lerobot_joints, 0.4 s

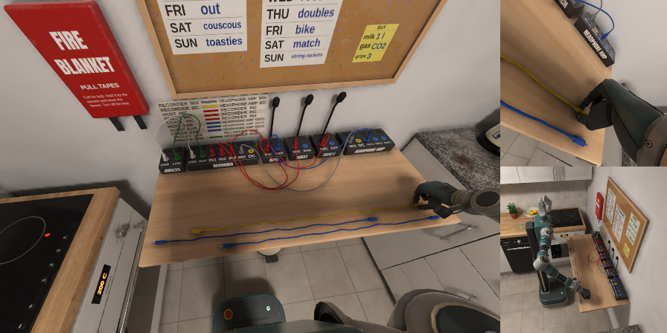R joints 63 102 -102 84 121 -14 -42, 349 -640 941, 0 -19 -98, 100 0 0, 0, tips 16 35 124, 16 57 126, 6 44 72, -10 41 63, -21 39 57. Torso joints 813. Base. Head -7 52. Camera 126 -16 1528, 62 -7 -78, -12 -99 0
{"j1.pos": 62.6, "j2.pos": 101.5, "j3.pos": -102.4, "j4.pos": 84.4, "j5.pos": 120.7, "j6.pos": -14.1, "j7.pos": -42.4, "grip.pos": 0, "thumb_x.pos": 15.6, "thumb_y.pos": 35.4, "thumb_z.pos": 124.3, "index_x.pos": 15.9, "index_y.pos": 56.6, "index_z.pos": 125.9, "middle_x.pos": 6.1, "middle_y.pos": 44.1, "middle_z.pos": 71.6, "ring_x.pos": -9.6, "ring_y.pos": 40.6, "ring_z.pos": 62.7, "little_x.pos": -20.9, "little_y.pos": 39.2, "little_z.pos": 56.8, "t1.pos": 813.3, "forward.pos": 0.0, "left.pos": 0.0, "turn_left.pos": 0.0, "pan.pos": -6.9, "tilt.pos": 51.6}

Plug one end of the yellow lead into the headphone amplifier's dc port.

{"j1.pos": 62.5, "j2.pos": 101.5, "j3.pos": -102.5, "j4.pos": 84.3, "j5.pos": 120.7, "j6.pos": -14.2, "j7.pos": -42.5, "grip.pos": 0, "thumb_x.pos": 16.5, "thumb_y.pos": 45.1, "thumb_z.pos": 121.3, "index_x.pos": 17.9, "index_y.pos": 46.6, "index_z.pos": 122.9, "middle_x.pos": 6.1, "middle_y.pos": 44.2, "middle_z.pos": 66.8, "ring_x.pos": -9.6, "ring_y.pos": 40.6, "ring_z.pos": 59.3, "little_x.pos": -20.6, "little_y.pos": 39.2, "little_z.pos": 53.8, "t1.pos": 813.1, "forward.pos": 0.0, "left.pos": 0.0, "turn_left.pos": 0.0, "pan.pos": -6.9, "tilt.pos": 51.6}
